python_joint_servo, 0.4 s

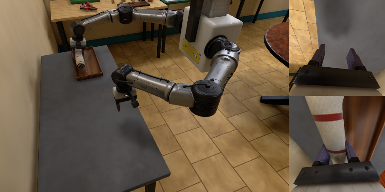R joints 96 29 -109 46 103 -72 -78, 732 -340 89, 18 1 -98, -98 -4 -18, 44. L joints 95 46 -95 97 93 -88 -39, 553 256 112, 0 0 -100, 100 1 0, 62. Torso joints 265. Camera 671 868 738, -24 -70 -68, -95 32 1
right.servo_j([1.670, 0.513, -1.905, 0.795, 1.802, -1.255, -1.360])
right.gripper.move(0.044)
left.servo_j([1.654, 0.811, -1.657, 1.685, 1.625, -1.539, -0.686])
left.gripper.move(0.062)
torso.move(0.265)

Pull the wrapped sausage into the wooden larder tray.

right.servo_j([1.671, 0.508, -1.908, 0.772, 1.805, -1.256, -1.376])
right.gripper.move(0.035)
left.servo_j([1.654, 0.810, -1.656, 1.683, 1.626, -1.540, -0.686])
